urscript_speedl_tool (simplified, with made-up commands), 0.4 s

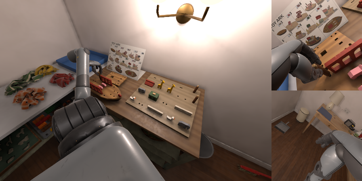R 562 272 -192, 0 100 0, 86 0 -50, 96, tips 17 -13 122, 29 106 123, 6 107 125, -18 107 121. L -315 468 659, 1 100 1, -54 1 -84, 9, tips 17 -35 123, 25 -61 124, 6 -60 124, -14 -43 56. Base. Head 52 46. Camera 613, 0 72 70, 100 0 0

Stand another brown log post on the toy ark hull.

right: speedl(in_tool([0.000, 0.000, 0.000, 0.00, 0.00, 0.00]), a=5)
right: rq_move(0)
right: set_thumb([0.000, 0.000, 0.000])
right: set_index([0.000, 0.000, 0.000])
right: set_middle([0.000, 0.000, 0.000])
right: set_ring([0.000, 0.000, 0.000])
left: speedl(in_tool([-0.002, 0.004, 0.017, 0.02, 0.01, 0.00]), a=5)
left: rq_move(255)
left: set_thumb([0.000, 0.000, 0.000])
left: set_index([0.000, 0.000, 0.000])
left: set_middle([0.000, 0.000, 0.000])
left: set_ring([0.000, 0.000, 0.000])
set_base([0.000, 0.000, 0.000])
set_head([0.00, 0.00])
